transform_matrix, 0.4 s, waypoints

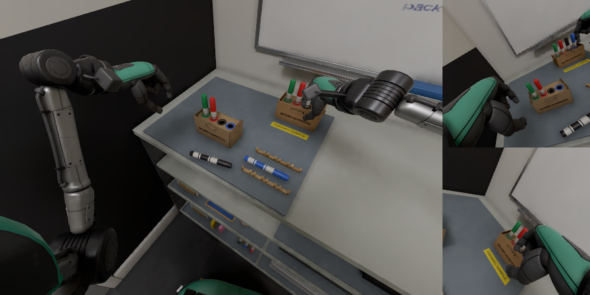R 603 -77 141, 27 20 -94, 93 19 31, 18, tips 15 24 124, 15 70 125, 6 44 74, -10 41 66, -21 39 59. L 483 278 197, 26 -21 -94, -93 20 -31, 18, tips 15 -24 125, 15 -70 126, 6 -43 74, -10 -40 66, -21 -39 60. Base. Head 16 42. Camera 138 22 482, 62 20 -76, 26 -96 -4
right matrix: -0.242 0.932 0.270 0.603 0.961 0.193 0.196 -0.077 0.130 0.307 -0.943 0.141; gripper: 0.018; thumb: 0.015 0.024 0.124; index: 0.015 0.070 0.125; middle: 0.006 0.044 0.074; ring: -0.010 0.041 0.066; little: -0.021 0.039 0.059
left matrix: -0.252 -0.931 0.265 0.483 -0.957 0.200 -0.208 0.278 0.141 -0.306 -0.941 0.197; gripper: 0.018; thumb: 0.015 -0.024 0.125; index: 0.015 -0.070 0.126; middle: 0.006 -0.043 0.074; ring: -0.010 -0.040 0.066; little: -0.021 -0.039 0.060
base: 0.000 0.000 0.000
head: 0.271 0.732

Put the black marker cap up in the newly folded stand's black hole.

right matrix: 0.000 0.995 0.104 0.504 0.981 -0.021 0.192 0.040 0.193 0.102 -0.976 0.108; thumb: 0.015 0.023 0.124; index: 0.014 0.070 0.125; middle: 0.006 0.044 0.075; ring: -0.010 0.040 0.065; little: -0.021 0.039 0.060
left matrix: -0.252 -0.931 0.265 0.483 -0.957 0.200 -0.209 0.279 0.141 -0.306 -0.941 0.197; thumb: 0.015 -0.023 0.125; ring: -0.010 -0.040 0.065
